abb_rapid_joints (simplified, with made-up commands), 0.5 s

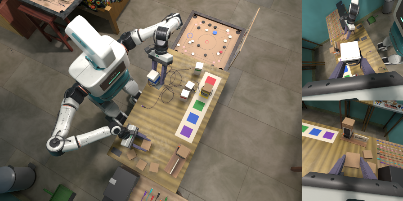R joints 120 53 -124 125 -122 50 68, 534 -180 125, 64 18 -75, 31 -95 3, 56. L joints 114 50 -62 106 -61 93 -24, 395 122 389, 26 -50 -83, -96 0 -29, 51. Torso joints 333. Base. Camera 719 -214 1416, -26 20 -95, 77 64 -7
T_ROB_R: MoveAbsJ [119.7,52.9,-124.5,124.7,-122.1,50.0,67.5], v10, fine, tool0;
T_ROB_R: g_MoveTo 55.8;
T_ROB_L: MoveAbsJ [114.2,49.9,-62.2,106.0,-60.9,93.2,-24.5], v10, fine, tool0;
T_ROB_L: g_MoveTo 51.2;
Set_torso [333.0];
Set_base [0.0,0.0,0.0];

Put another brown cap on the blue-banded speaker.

T_ROB_R: MoveAbsJ [135.7,62.2,-117.9,128.6,-92.2,51.8,31.0], v300, fine, tool0;
T_ROB_R: g_MoveTo 53.8;
T_ROB_L: MoveAbsJ [114.3,50.0,-62.1,105.9,-60.9,93.3,-24.5], v10, fine, tool0;
T_ROB_L: g_MoveTo 41.3;
Set_base [0.0,0.1,0.0];
